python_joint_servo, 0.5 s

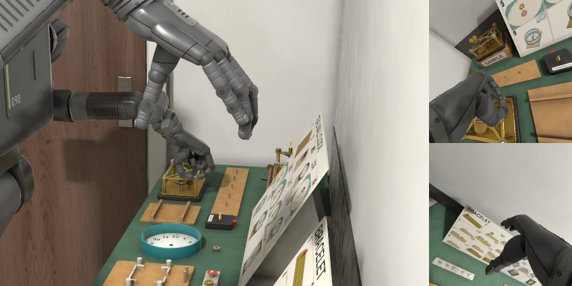R joints 77 69 -37 109 -104 99 -149, 428 -371 434, 0 0 -100, 100 0 0, 96, tips 15 -12 123, 21 106 124, 4 106 125, -13 107 122, -28 104 102. L joints -34 43 27 117 34 -59 25, 296 486 54, 0 0 -100, -93 -36 0, 2, tips 21 -35 106, 18 -59 108, 6 -43 69, -10 -41 61, -21 -40 55. Torso joints 386. Base. Camera 540 -1077 621, -12 95 -28, 99 13 2
right.servo_j([1.339, 1.203, -0.647, 1.905, -1.810, 1.736, -2.595])
right.gripper.move(0.096)
right.move_thumb(0.015, -0.012, 0.123)
right.move_index(0.021, 0.106, 0.124)
right.move_middle(0.004, 0.106, 0.125)
right.move_ring(-0.013, 0.107, 0.122)
right.move_little(-0.028, 0.104, 0.102)
left.servo_j([-0.602, 0.744, 0.477, 2.049, 0.601, -1.037, 0.441])
left.gripper.move(0.002)
left.move_thumb(0.021, -0.035, 0.106)
left.move_index(0.018, -0.059, 0.108)
left.move_middle(0.006, -0.043, 0.069)
left.move_ring(-0.010, -0.041, 0.061)
left.move_little(-0.021, -0.040, 0.055)
torso.move(0.386)
base.move(0.000, 0.000, 0.000)

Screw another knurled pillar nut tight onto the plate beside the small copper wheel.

left.servo_j([-0.752, 0.945, 0.508, 1.926, 1.077, -0.786, -0.075])
left.gripper.move(0.000)
left.move_thumb(0.020, -0.053, 0.095)
left.move_index(0.022, -0.040, 0.095)
left.move_middle(0.006, -0.043, 0.064)
left.move_ring(-0.010, -0.041, 0.057)
left.move_little(-0.021, -0.041, 0.052)
